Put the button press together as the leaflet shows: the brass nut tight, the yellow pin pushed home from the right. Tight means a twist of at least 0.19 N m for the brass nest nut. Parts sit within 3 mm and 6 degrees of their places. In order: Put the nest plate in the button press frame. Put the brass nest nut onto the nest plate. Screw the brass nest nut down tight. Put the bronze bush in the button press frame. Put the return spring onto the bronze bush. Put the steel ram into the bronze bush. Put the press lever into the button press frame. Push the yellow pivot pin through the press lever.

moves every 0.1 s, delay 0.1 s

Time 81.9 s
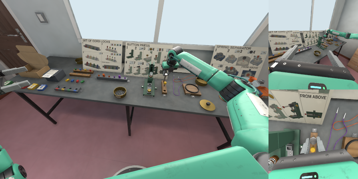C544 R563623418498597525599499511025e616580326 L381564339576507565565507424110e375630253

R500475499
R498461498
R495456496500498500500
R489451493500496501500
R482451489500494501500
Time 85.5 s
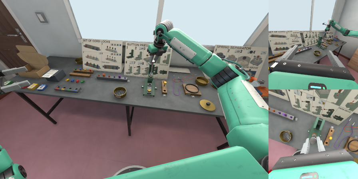C544 R530587406490596524593500538025e603567336 L381564339576507565565507424110e375630253

R501504499
R501504499
R501504499
R501504499
R500504499
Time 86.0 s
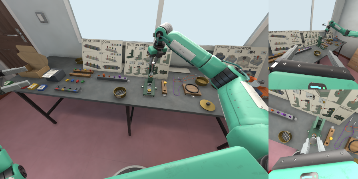C544 R530590406490596524593500538025e603569336 L381564339576507565565507424110e375630253

R500504499
R500504499
R501505499
R501504498
R501504498
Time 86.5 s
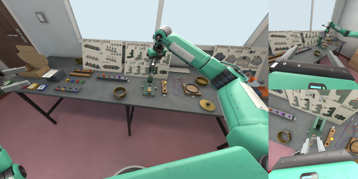C544 R530593406490596524593500538025e604570335 L381564339576507565565507424110e375630253

R500503499
R500502499
hold
hold
hold
R501508499
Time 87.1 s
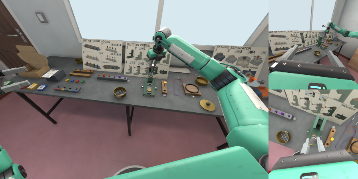C544 R530594406490596524593500538025e604571335 L381564339576507565565507424110e375630253

R501518499
R501526499
R501525500
R501520499
R501514499
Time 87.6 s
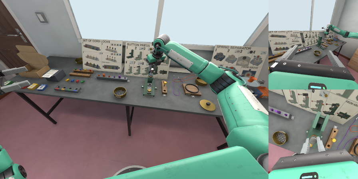C544 R530605406490597524593500538025e605576334 L381564339576507565565507424110e375630253

R501508499
R501503499500500499500
R501501499
hold
hold
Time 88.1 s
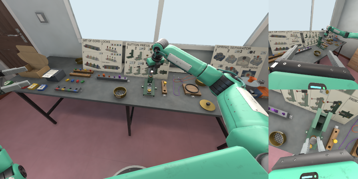C544 R530608406491596525593499538025e605577334 L381564339576506565565507424110e375631253

R501499499500500500500
hold
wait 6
R501499499500500500519
hold
hold
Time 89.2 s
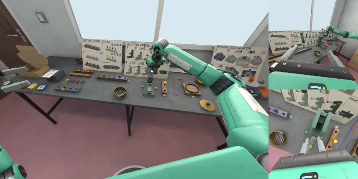C544 R530608406491596525592499538044e605577333 L381564339576506565565507424110e375630253

R500499499
R500497498
R502488496
R506478493500501500500
R517473488500505500500
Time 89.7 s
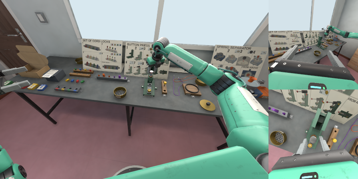C544 R530605405491596525593499538044e606576333 L381564339576507565565507424110e375630253

R529476483501509500500
R542487481501514501500
R551498481501517501500
R555503481501519500500
R555504481502519500500
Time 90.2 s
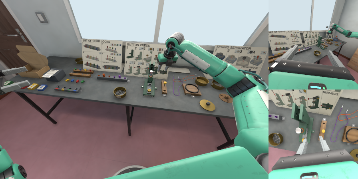C544 R549598397496596528599500517044e619573326 L381564339576506565565507424110e375630253

R555505480502519500500
R554505480501518500500
R554505480501518500500
R554506480501519500500
R554506480501519499500
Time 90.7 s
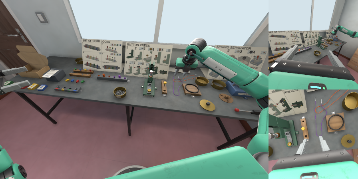C544 R578601387506595531599500483044e638572308 L381564339576507565565507424110e375630253

R555507480501518499500
R554507480502518499500
R554507480502519499500
R554507480501519499500
R554508479501519499500
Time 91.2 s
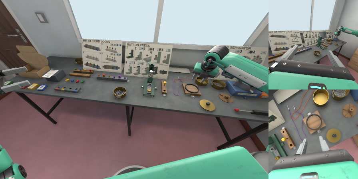C544 R606605378517594530587500451044e650567288 L381564339576507565565507424110e375630254

R554508479501519499500
R553508479501518499500
R553509479501518498500
R553509479501519498500
R553509479501519498500
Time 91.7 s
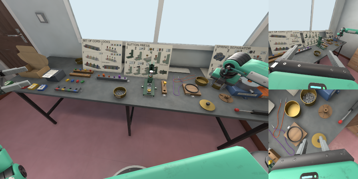C544 R637611367529593523563499422044e658557268 L381564339576507565565507424110e375630254

R553509479501518498500
R553509479501518498500
R553510478501519499500e502492484
R552510479501519499500e501494488
R552510479501518498500e501496490
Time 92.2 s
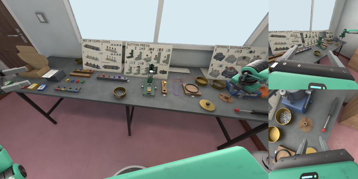C544 R665616357537592513534500406044e659551258 L381564339576507565565507424110e375630254

R552511478501519497500
R551511479501519498500
R551512478500519498500
R551514479500518498500
R549517479500517498500
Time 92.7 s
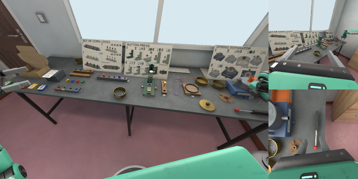C544 R690623347542591501504499400044e659550255 L381564339576507565565507424110e375631254

R544520481500516498500
R530522487500510498500
R515522494500504499500
R505516498
R502509499
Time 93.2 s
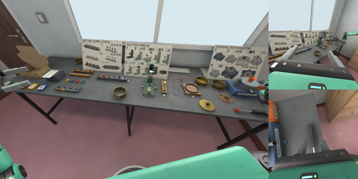C544 R706635341544590493485499401044e659553260 L381564339576507565565507424110e375631254

R500505499
hold
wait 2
R499499499
hold
R499504502
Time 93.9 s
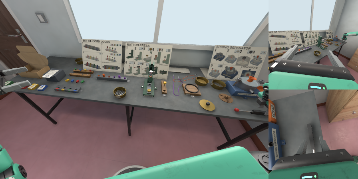C544 R707637341544590493485499401044e659553260 L381564339576507565565507424110e375631254

R499511507501499500500
R501517507
R503518502
R502514499
R502507499
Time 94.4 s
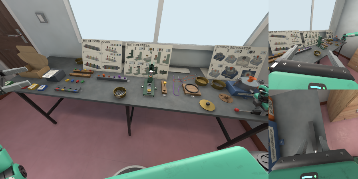C544 R707645343544590494486500401044e658557264 L381564339576507565565507424110e375631254

R500502499
hold
hold
R500498499500500500460
R500498499500500500460
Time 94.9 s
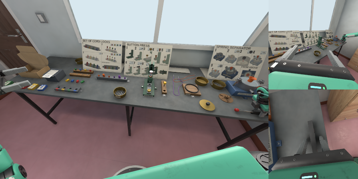C544 R708646343544590494486500401044e658557265 L381564339576507565565507424110e375631254

R499498499500500499463
hold
hold
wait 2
R499497500
R499487499
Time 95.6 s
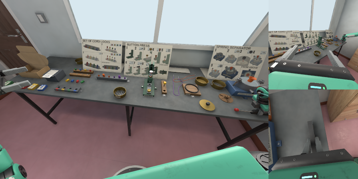C544 R708646343544589494486500401016e658557265 L381564339576507565565507424110e375631254

R498474500
R491462501501498500500
R480458505501495500500
R466464511500491500500
R456472516500488500500
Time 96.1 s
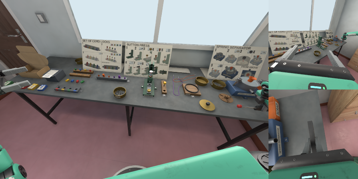C544 R704634344545589496489501401016e658553260 L380564339576507565565507424110e374631254

R451478519500487500500
R449478519500487501500e500503502
R448479518500487501500e500506505
R449480518500487500500e500508507
R449481518500487500500
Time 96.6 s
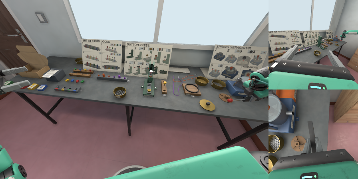C544 R680621354544590505512500401016e659552258 L381564339576507565565507424110e374630254

R448481518500487500500
R448481519500487500500
R448481519500487500500
R448482519500487501500
R447482518500486500500
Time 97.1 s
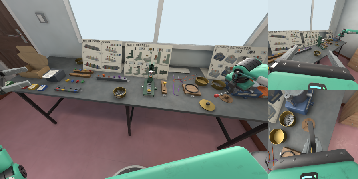C544 R650612364542589517537500407016e658557267 L381564339576507565565507424110e375631253

R447482518500486500500
R447483518500487500500
R447483519500487500500
R448483519500487500500
R448483519501487500500
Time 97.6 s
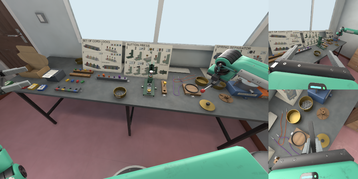C544 R623604374536589526558500419016e653565283 L381564339576507565565507424110e375631253

R447483518501487500500
R446484518500486500500e480510538
R446484518500486500500e477508539
R447484518500487500500e475505539
R447484518500487501500
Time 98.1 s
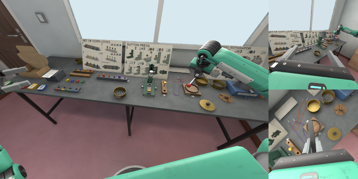C544 R599597383530589533575500433016e645569298 L381564339576507565565507424110e375631253

R447485518500487500500
R447485518501487500500
R447485517501487500500
R447486517500487501500
R447486518500487500500
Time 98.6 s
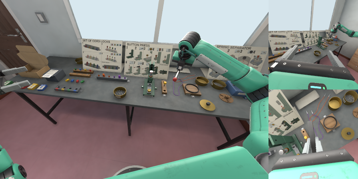C544 R568589394520589540589500455016e626571320 L381564339576507565565507424110e375630253

R447487518500487500500
R447487518501486500500
R447489517501486500500
R449493517501487500500
R454499517500489501500
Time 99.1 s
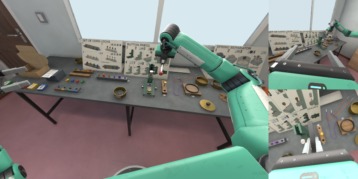C544 R540584404510590543598500478016e607569334 L381564339576507565565507424110e375630253

R471508513500493501500
R489514508
R501512503
R503505501
hold
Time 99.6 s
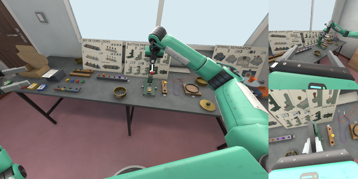C544 R530589409506590544599500486016e601571336 L381564339576507565565507424110e375630253

hold
hold
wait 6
R500498498
R500500498
R501502499
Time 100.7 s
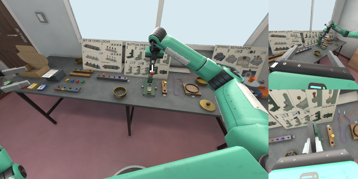C544 R530590409506590544599500486016e601571336 L381564339576507565565507424110e375630253

R502503499
R502503499499499499500
R501504499
R500503499
R501503499
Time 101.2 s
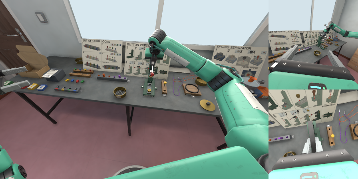C544 R530593409506590543599499487016e601572336 L381564339576507565565507424110e375630253

R501503499
R501504498
R500503498
R501503498
R501503499
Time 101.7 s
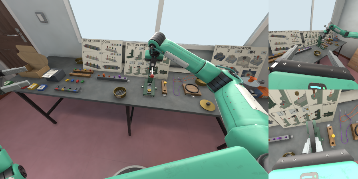C544 R530596409506590543599499487016e602574335 L381564339576507565565507424110e375630253

R501504499
R500503499
R500503498
R500503498
R501503498
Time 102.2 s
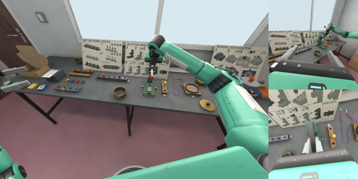C544 R531599409506590543599499487016e602575335 L381564339576507565565507424110e375630253

R501503499
R501502500
R501502501
R501501501
R501500502
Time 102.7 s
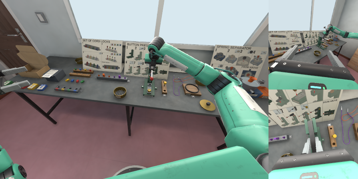C544 R531601410506590543599499487016e602576335 L381564339576507565565507424110e375630253

hold
R501497498
hold
hold
R500498499
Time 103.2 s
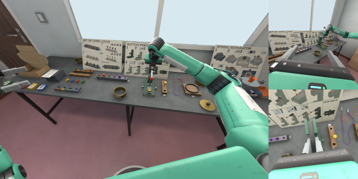C544 R531602410506590543599499487016e602576335 L381564339576507565565507424110e375630253

hold
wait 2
R501499498
R501500498
R501501498
R500500498
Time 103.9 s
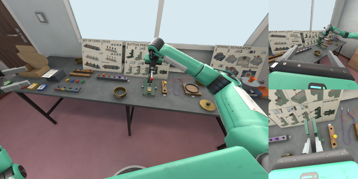C544 R531602410506590543599499487016e602577335 L381564339576507565565507424110e375630253

hold
hold
R500500499499500500520
hold
hold
R501500499
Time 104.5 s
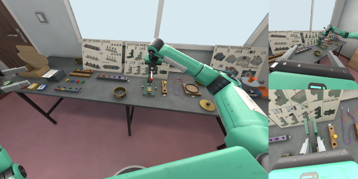C544 R531603410506590543599499487036e602577335 L381564339576506565565507424110e375630253

R501498498
R501489494
R500479489
R502469485
R508465485498498501504
